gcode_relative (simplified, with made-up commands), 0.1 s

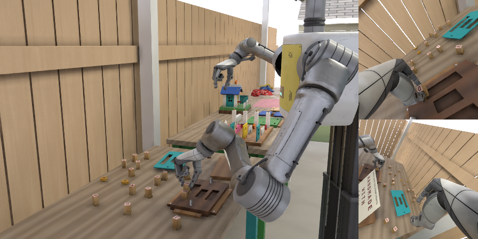R 298 -552 349, 18 10 -98, 85 48 21, 25, tips 14 22 134, 17 79 135, 7 47 80, -11 44 72. L 464 6 69, 6 -2 -100, -93 37 -7, 7, tips 16 -33 134, 17 -64 136, 7 -49 68, -11 -47 60. Base. Camera 448 1145 543, 3 -98 -21, -100 -3 -1

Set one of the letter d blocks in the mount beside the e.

T1 G91 G1 X0.0 Y0.0 Z0.0 A0.0 B0.0 C0.0 S24.5
T2 G91 G1 X-0.1 Y0.2 Z-3.7 A0.0 B-0.3 C0.0 S0.0
